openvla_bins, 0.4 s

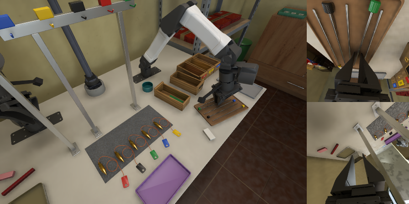R -379 56 448, 37 89 28, 92 -39 0, 26. L 310 2 672, 36 55 75, -33 -68 66, 16. Camera 1301, -2 -67 -74

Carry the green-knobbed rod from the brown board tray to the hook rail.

128 128 128 128 128 128 87 128 127 129 129 128 128 0
